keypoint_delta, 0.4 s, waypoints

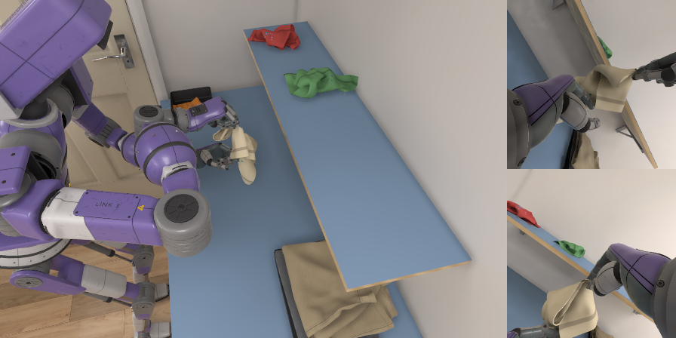R -69 586 657, 59 77 24, 71 -64 29, 0, tips 14 42 123, 17 54 124, 7 45 63, -10 43 56. L -87 713 631, 71 -17 -68, -70 0 -72, 12, tips 15 -28 124, 15 -65 125, 6 -44 74, -10 -40 66. Base. Camera 1700, -2 76 65, 100 3 0

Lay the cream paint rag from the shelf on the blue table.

R500500500t506534480i507467479m500500500r500500500 L511493514476499483488500484t500500500i500500500m500500500r500500500 B500500500
